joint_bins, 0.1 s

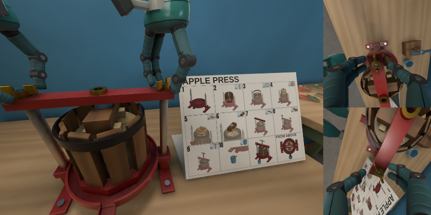R joints 103 37 -78 93 -81 87 -140, 437 -7 280, 0 0 -100, 80 61 0, 48, tips 0 -34 145, 12 32 147, -12 32 147. L joints 82 77 -64 118 -82 90 57, 396 251 280, 1 -1 -100, 100 -6 1, 48, tips 0 33 145, 12 -33 146, -12 -32 147. Torso joints 482. Base. Head 0 28. Camera 199 0 345, 88 0 -47, 0 -100 0

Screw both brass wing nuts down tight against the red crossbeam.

128 128 128 128 128 128 128 54 128 131 128 128 125 128 128 126 128 128 128 128 128 128 128 128 54 128 125 128 128 130 128 128 131 128 128 128 128 128 128 128
